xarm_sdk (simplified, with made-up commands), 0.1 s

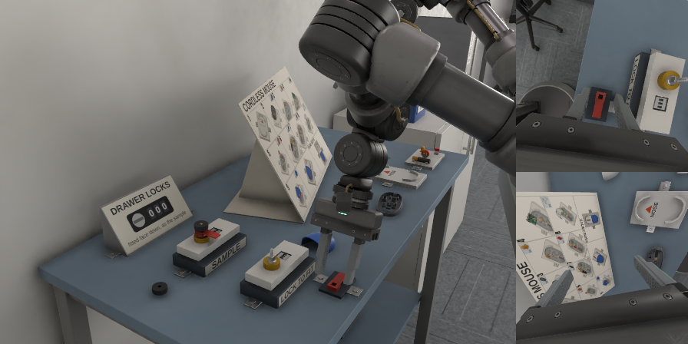R 457 -261 243, 38 0 -92, -92 -7 -38, 110. L 414 201 40, 9 37 -93, 97 -25 0, 44. Camera 300 918 538, 31 -86 -40, -94 -33 0
right.set_servo_cartesian([457.5, -260.6, 243.1, -157.6, -1.6, -86.3])
right.set_gripper_position(850)
left.set_servo_cartesian([414.4, 201.2, 39.5, -179.8, -22.2, 75.4])
left.set_gripper_position(342)

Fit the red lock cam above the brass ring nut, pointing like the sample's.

right.set_servo_cartesian([457.6, -260.5, 243.1, -157.6, -1.6, -86.3])
left.set_servo_cartesian([413.5, 200.9, 32.6, -180.0, -21.8, 75.5])
left.set_gripper_position(280)
